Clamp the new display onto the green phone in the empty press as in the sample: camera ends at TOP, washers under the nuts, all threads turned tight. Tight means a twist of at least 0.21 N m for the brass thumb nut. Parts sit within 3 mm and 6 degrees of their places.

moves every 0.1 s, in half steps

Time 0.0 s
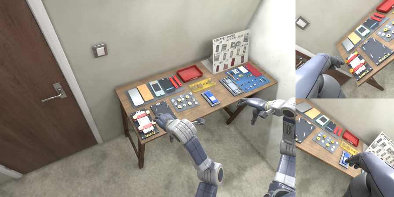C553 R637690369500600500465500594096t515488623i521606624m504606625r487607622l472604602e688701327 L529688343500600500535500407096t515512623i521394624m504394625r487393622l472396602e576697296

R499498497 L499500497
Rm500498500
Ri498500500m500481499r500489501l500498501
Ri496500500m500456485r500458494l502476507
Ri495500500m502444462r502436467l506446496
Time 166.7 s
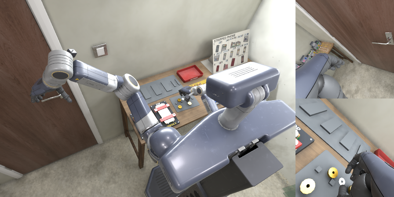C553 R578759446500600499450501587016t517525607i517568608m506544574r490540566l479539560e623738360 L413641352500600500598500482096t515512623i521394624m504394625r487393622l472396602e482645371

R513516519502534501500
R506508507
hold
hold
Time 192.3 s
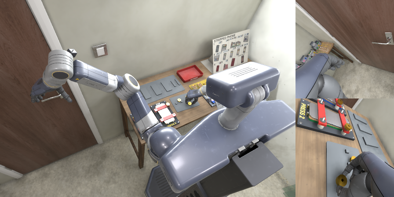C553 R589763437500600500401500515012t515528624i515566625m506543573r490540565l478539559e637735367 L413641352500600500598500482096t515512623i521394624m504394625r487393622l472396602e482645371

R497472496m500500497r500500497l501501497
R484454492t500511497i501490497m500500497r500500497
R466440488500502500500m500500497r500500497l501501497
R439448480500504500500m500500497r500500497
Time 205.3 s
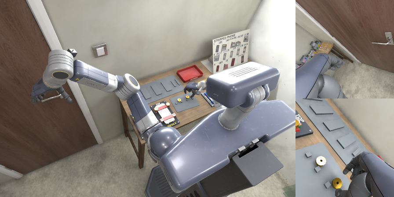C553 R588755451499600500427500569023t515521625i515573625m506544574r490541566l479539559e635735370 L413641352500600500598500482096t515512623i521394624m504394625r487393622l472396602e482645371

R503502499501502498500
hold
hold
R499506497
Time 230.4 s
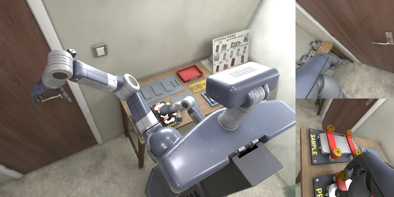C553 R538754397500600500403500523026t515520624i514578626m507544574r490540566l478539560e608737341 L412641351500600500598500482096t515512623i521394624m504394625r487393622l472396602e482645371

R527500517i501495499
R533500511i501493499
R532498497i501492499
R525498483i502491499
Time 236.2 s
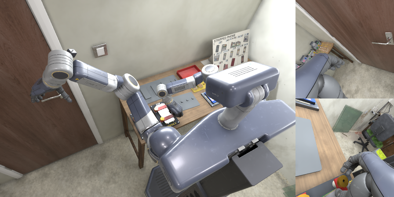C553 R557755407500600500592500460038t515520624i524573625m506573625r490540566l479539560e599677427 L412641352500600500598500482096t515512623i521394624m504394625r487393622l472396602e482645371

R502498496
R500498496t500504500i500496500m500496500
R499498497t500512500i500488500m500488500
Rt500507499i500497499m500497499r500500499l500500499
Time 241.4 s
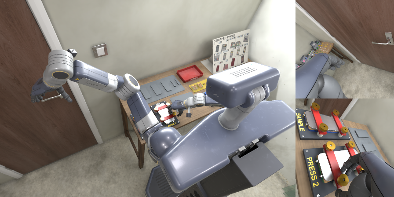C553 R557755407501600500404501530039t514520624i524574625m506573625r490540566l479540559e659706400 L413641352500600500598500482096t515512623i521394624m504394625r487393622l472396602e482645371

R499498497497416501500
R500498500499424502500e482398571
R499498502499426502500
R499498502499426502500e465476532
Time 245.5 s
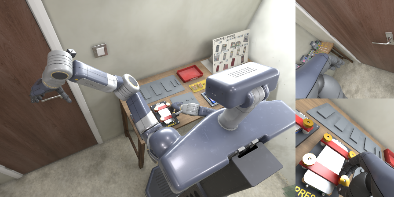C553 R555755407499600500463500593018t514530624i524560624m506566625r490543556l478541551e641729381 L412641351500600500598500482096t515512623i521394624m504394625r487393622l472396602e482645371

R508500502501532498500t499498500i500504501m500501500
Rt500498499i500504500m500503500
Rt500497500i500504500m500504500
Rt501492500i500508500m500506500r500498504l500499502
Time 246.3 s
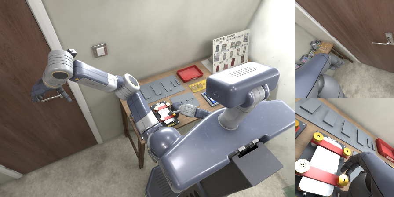C553 R556755407500600500476500597038t514520624i524573625m506573625r490540562l478540556e636732377 L412641352500600500598500482096t515512623i521394624m504394625r487393622l472396602e482645371

R503500499500486500500t501500501i500500501r500500502
R503498499500468500500r500500502
R503498499500448500500r500500502l501500502
R503500499500432500500r500500502
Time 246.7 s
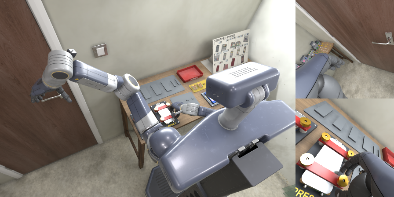C553 R556755407500600500454500589038t515520625i524573626m507573625r490540565l478540557e644727384 L412641352500600500598500482096t515512623i521394624m504394625r487393622l472396602e482645371

R503500499500416500500
R504500497500404500500l500500501
R504500497497404501500
R501498498497408501500
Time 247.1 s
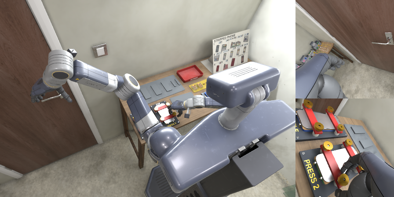C553 R557755407501600500408501539039t515520625i523574626m507573625r490541566l478540559e659706400 L413641352500600500598500482096t515512623i521394624m504394625r487393622l472396602e482645371

R499496497499416502500
R499496493498424504500
R499496488497428501500i502495499e470424555
R500496482497428501500i503493499
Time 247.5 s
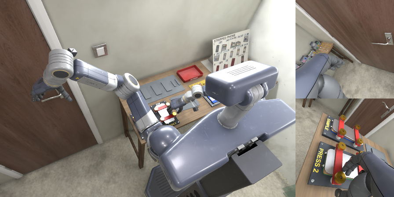C553 R556755410501600502401501483041t515520625i520578626m506573625r490541566l478540559e656683416 L412641353500600500598500482096t515512623i521394624m504394625r487393622l472396602e482645371

R502496477496422500500i504492499
R505496471496416500500i505491499
R507496466494408499500i507490498
R513496462494404495500i508491498e424512531
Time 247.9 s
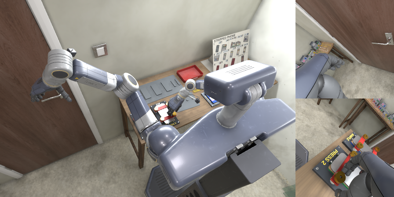C553 R556755408500600501428500431037t515520625i523571625m506573625r490541566l478540559e647685420 L412641352500600500598500482096t515512623i521394624m504394625r487393622l472396602e482644370

R504498491498418499500i503498500e421500532
R498502499498436499500i500504501e432498523
R496502503498464499500
R499500502i499504501
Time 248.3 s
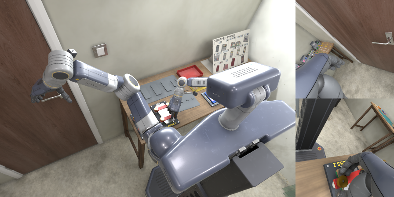C553 R556755407500600500467500406037t515520625i525571625m507573625r490541566l478540559e635685425 L412641352500600500598500482096t515512623i521394624m504394625r487393622l472396602e482645371

R503498499500498500500
R504498495i499501500
Rt500501500i499499500m500499500
hold
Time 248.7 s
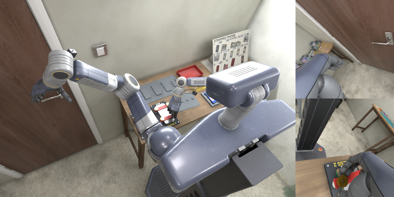C553 R556755407500600500468500405038t515520625i524573625m507573625r490541566l478540559e635685425 L413641351500600500598500482096t515512623i521394624m504394625r487393622l472396602e482645371

Rt500505499i500497500m500497500
Rt500513499i500489500m500489500
R503498499t500512500i500488500m500489500
R504498497t500506499i500497499m500498499r500500499
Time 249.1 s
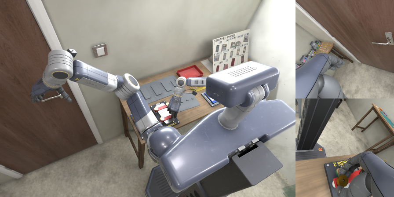C553 R556755407500600500468500405022t515528625i524565626m507565625r490541566l478540559e635685425 L412641352500600500598500482096t515512623i521394624m504394625r487393622l472396602e482645371

Rt502515495i499496497m499496497r500500497l501500498
Rt503527489i498491496m499491495
R502498496500502500500t504530488i498488496m499488495r500500497l501500497
R500498496500512500500t504529488i498486496m500487495r500500497
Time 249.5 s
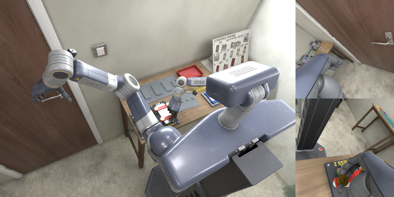C553 R557755408500600500467500406019t514531623i523565624m506565624r490540563l479540557e635685425 L413641352500600500598500482096t515512623i521394624m504394625r487393622l472396602e482645371

R501498494500526500500m500487495l501500498
R501496494500536500500i498486496r500500497l500500498
R500498496499542502500l500500498e536498488
R499498497499542502500t508529488r500501497l500500498
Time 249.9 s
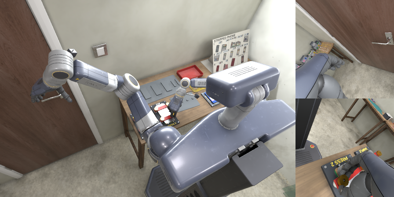C553 R557755407500600500445500416018t510531623i523563624m506564624r490540560l479540554e642685423 L413641352500600500598500482096t515512623i521394624m504394625r487393622l472396602e482645371

R499496497500538500500
R499498497500536500500t512529488m499486494r500501497l500501498
R499498497502536501500
R499496497502536501500
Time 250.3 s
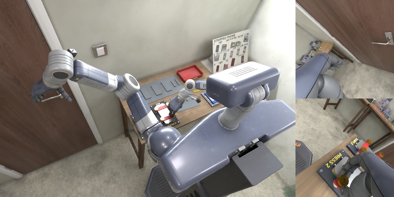C553 R557755407500600500425500434017t507531623i524562624m506565624r490541557l478540552e648685420 L413641352500600500598500482096t515512623i521394624m504394625r487393622l472396602e482645371

R499496497500536500500t516529488r500501499l500501499e521490492
R499498497500536500500
R501498498500536500500t519530488l500501499
R502498496500536500500e515484496
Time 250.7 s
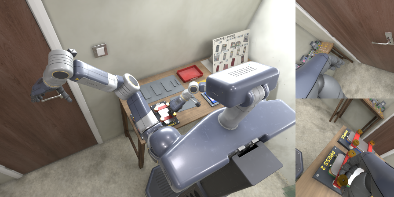C553 R556755407500600500410500457015t506532623i525563625m506562624r490542556l478542551e653683418 L413641352500600500598500482096t515512623i521394624m504394625r487393622l472396602e482645371

R503498495500536500500t520529487i497487495m500489495r499501499
R503498495500536500500
R503498495501536498500t521530487i496486495
R501498498503536499500
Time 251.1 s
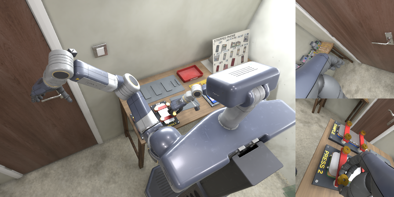C553 R557755407500600499402500481017t513531623i525563624m506565624r489543556l478542551e656680417 L413641352500600500598500482096t515512623i521394624m504394625r487393622l472396602e482645371

R498498499502536501500t511524491i497489497m500489496
R499498497500536500500t503509498i499495499m500495499
R498498499500536500500t498500500i501500500m500501500
R500500500500524500500t500499500i500502500m500501500e506530483
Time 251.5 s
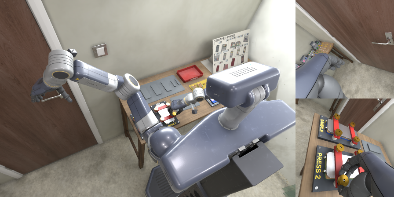C553 R556755407500600500400500507020t512529624i525563625m506565625r489543556l478542551e659688412 L413641352500600500598500482096t515512623i521394624m504394625r487393622l472396602e482645371

Rt501498499i500503499m500503499
R501500498t502497500i500504500m500504500
Rt503491500i500508500m500508500r500499502l500499501
Rt503491501i499507501m500505501r500498506l501498505
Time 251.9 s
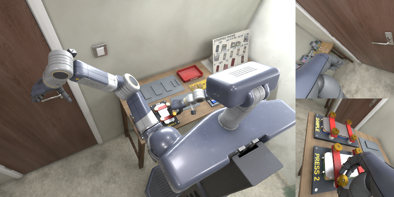C553 R556755407500600500401500511029t513525624i525568625m506570624r489543556l478542551e659688412 L413641352500600500598500482096t515512623i521394624m504394625r487393622l472396602e482645371

Rt502495500r500499505l501498504
R503496499r500499503l501498506
R502478501500490500500t500501500r501498504
R499460502500476500500l501500504
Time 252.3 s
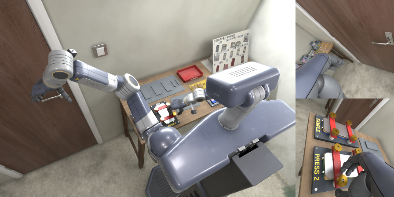C553 R557753407500600499400500508038t515520624i524573625m506573625r490540562l478539557e659686413 L413641352500600500598500482096t515512623i521394624m504394625r487393622l472396602e482645371

R497452507501460498500l501500502e487446527
R493450515501448498500r500500502e484466521
R489454524500438500500l500500501e474480523
R483462536499430502500
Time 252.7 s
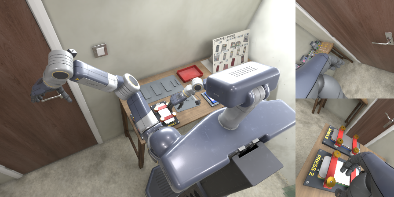C553 R555742411501600500404501471037t515520624i524573625m506573625r490539565l479539559e655677418 L413641352500600500598500482096t515512623i521394624m504394625r487393622l472396602e482645371

R476472546499424502500r500501501
R473492554499420502500
R474514552500420500500e393516536
R478538543500420500500e385514528
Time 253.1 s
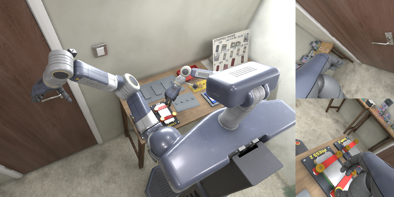C553 R549741422500600500437500422037t515520624i524573625m506573625r491540566l479539560e636680426 L413641352500600500598500482096t515512623i521394624m504394625r487393622l472396602e482645371

R486550531500426500500e393514516
R494552517500440500500e413516506
R498546508502460501500e440512501
R501534503502480501500
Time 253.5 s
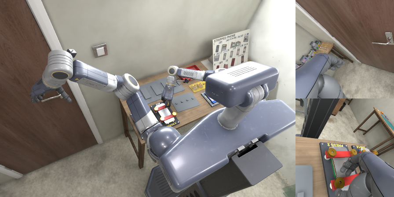C553 R546751427500600499478499403037t515520624i524573625m506573625r491540566l479539560e618684428 L412641352500600500598500482096t515512623i521394624m504394625r487393622l472396602e482645371

R504524500
hold
hold
hold
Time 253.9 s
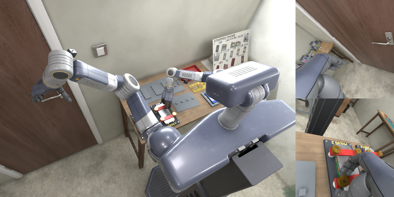C553 R547755427500600499480499402037t515520624i524573625m506573625r491540566l479539560e617685427 L413641352500600500598500482096t515512623i521394624m504394625r487393622l472396602e482645371

hold
hold
R500498500
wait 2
R499498497
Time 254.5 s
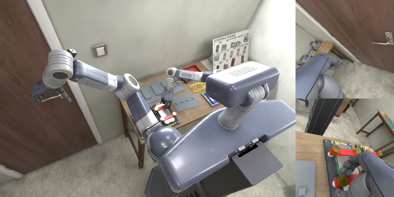C553 R546755428500600499480499402037t515520624i524573625m506573625r491540566l479539560e616685427 L413641352500600500598500482096t515512623i521394624m504394625r487393622l472396602e482645371

Rt500504500i500495500m501496500
Rt500512500i500488500m501488500
Rt500503500i499498500m500499500
Rt501513497i499494498m500494498r499500498l500500498
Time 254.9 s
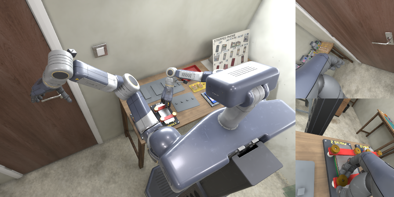C553 R546754427500600500480500402023t515527625i524565626m507566625r491540566l479539560e616685427 L413641352500600500598500482096t515512623i521394624m504394625r487393622l472396602e482645371

Rt500498500i500496500m500496500r499500500l501500500
Rt501512497i499491498m500492498r500500499l500500499
Rt502522493i498487497m499489497r500501498l500500498
Rt503533487i497485494m499486493r500500497l500500497
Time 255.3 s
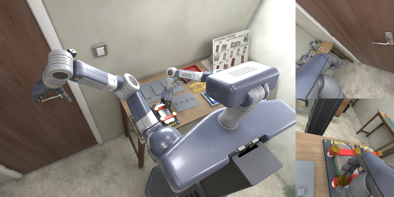C553 R546754427500600500480499402020t515528624i523563625m506563625r490540565l479539558e616685427 L413641352500600500598500482096t515512623i521394624m504394625r487393622l472396602e482645371

R500500500500502500500i498486495m499487494r500500497
R501498498500514500500i498485495m499486494r500500497l501501498
R501498498502528501500r500500497l501501498
R501500498502546501500l501501498
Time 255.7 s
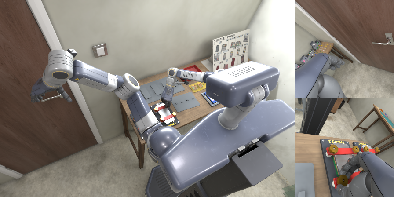C553 R546755428500600500470500405018t515530624i524563625m505563625r490540561l479540555e619686427 L413641352500600500598500482096t515512623i521394624m504394625r487393622l472396602e482645371

R501500498500562500500r500501497l500500498e559508492
R500500500500576500500
R500500500500586500500t503530488r500501497l500500498e579504482
R500500500500592500500
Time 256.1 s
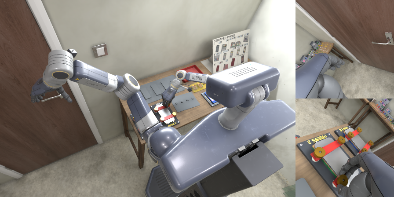C553 R546755427500600500424500435018t515530624i524562625m505563625r490541558l479540553e635687424 L413641352500600500598500482096t515512623i521394624m504394625r487393622l472396602e482645371

R500500500500592500500t503528489r500501498l500501498e562480485
R500500500502582501500
R500500500502570501500
R500500500500564500500t502527490i498486495m500487495r499501499l500501499e518494495
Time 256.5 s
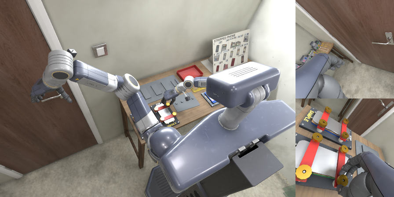C553 R546755427500600500400500492018t515530624i524562625m505563625r490542556l478541551e646681422 L413641351500600500598500482096t515512623i521394624m504394625r487393622l472396602e482645371

R501500498498562499500e520548476
R501500498500564500500e516576466
R500500500500568500500r500501500
R500500500500578500500
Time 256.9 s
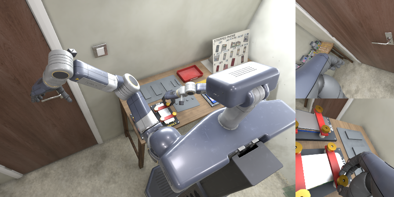C553 R546755427500600499408500539018t514530624i524562625m505564625r490543556l478542551e649694416 L413641352500600500598500482096t515512623i521394624m504394625r487393622l472396602e482645371

R502500501501590498500t505528489m500486494
R502500501501596498500t505530488i497486495m500485493
R502500501503598499500e420568478
R502500501503592499500
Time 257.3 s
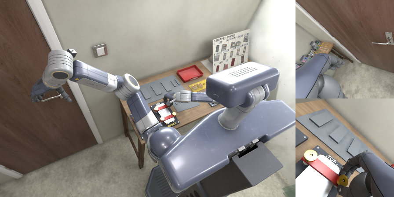C553 R546755427500600500456500590018t514530624i523562625m506564625r490543556l478542551e637712409 L413641352500600500598500482096t515512623i521394624m504394625r487393622l472396602e482645371

R502500501500586500500t504526490i498487495m500487494e412536490
R503500499500572500500t502512497i500495498m500495498
R503500499501556498500t500499500i500501500m500501500
R503500499501534498500t500498500i500502500m499502500
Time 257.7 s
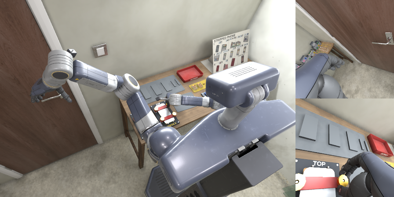C553 R546755427500600500510500600020t514528624i524562625m506564625r490543556l478542551e621719406 L412641352500600500598500482096t515512623i521394624m504394625r487393622l472396602e482645371

R504500497500512500500t500497500i500503500m500503500
Rt501497500i500504500m500503500
Rt501493500i500509500m500508500r500498504l500499503
Ri500509500m500506500r500499503
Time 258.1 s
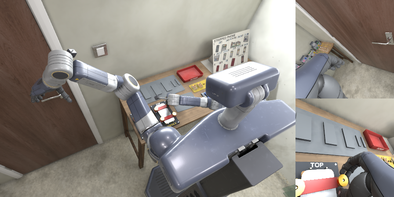C553 R546755427500600500515500599029t514524624i524568625m506569625r490543556l478542551e619719406 L413641352500600500598500482096t515512623i521394624m504394625r487393622l472396602e482645371

Ri500506500r500498507l501498506
Rr500500504l501499503
Rr500500504l501498504
R502498501500488500500r500500502l501499503
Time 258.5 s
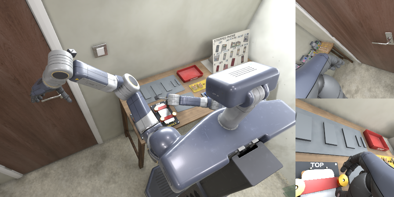C553 R546755427500600500515500599038t514520624i524574625m506573625r490541562l478540556e619719406 L412641352500600500598500482096t515512623i521394624m504394625r487393622l472396602e482645371

R502498501500474500500r500500502
R503500499500456500500r500500502e544486510
R503500499500440500500r500500502l500500501
R503498499500422500500r500499501e578468512
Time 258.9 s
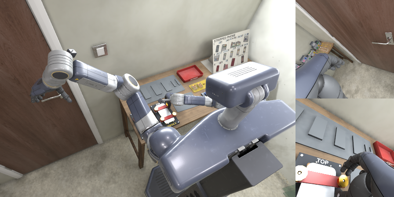C553 R546755428500600500483500598038t514520624i524574625m506573625r490541565l479539559e628716407 L412641352500600500598500482096t515512623i521394624m504394625r487393622l472396602e482645371

R503498499499410502500r500499501e587450516
R504498497499404502500
R502498496499400502500e567418531
R501498498499408502500
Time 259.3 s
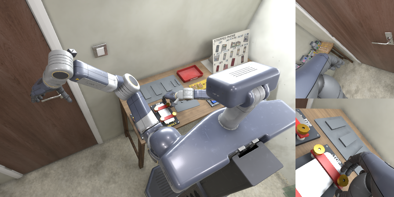C553 R546755427501600500421501562038t514520624i524574625m506573625r490540566l479539559e646703412 L413641352500600500598500482096t515512623i521394624m504394625r487393622l472396602e482645371

R502498501499420502500
R500498500499426502500
R500498500499430502500
R499496502500434500500
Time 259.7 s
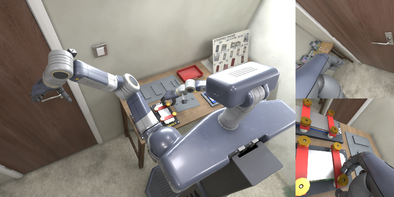C553 R546755427501600500401501515038t514520624i524574625m506573625r490540566l479539559e648685420 L413641352500600500598500482096t515512623i521394624m504394625r487393622l472396602e482645371

R500496500500434500500
R498498499499426502500e468544498
R499498497499416502500
R500500496500408500500
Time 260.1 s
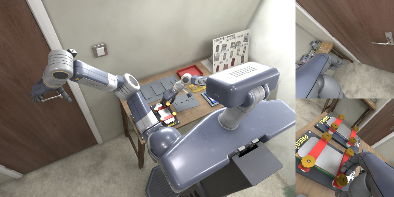C553 R546755428500600500411500454038t514520624i524574625m506573625r490540566l479539559e640690421 L413641352500600500598500482096t515512623i521394624m504394625r487393622l472396602e482645371

R501500498502402501500
R500498496500404500500
R502498496500410500500e404480521
R501498498500424500500
